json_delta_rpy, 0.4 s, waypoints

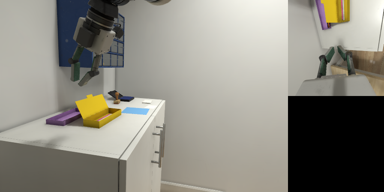R 833 -263 174, 45 -17 -87, -89 -1 -46, 13. Camera 555 190 219, 20 -96 -17, -98 -21 4

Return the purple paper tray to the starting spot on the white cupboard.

{"arm": {"position": {"x": -6.5, "y": 1.9, "z": 1.9}, "rotation": {"roll": 1.5, "pitch": -1.1, "yaw": 0.3}}}
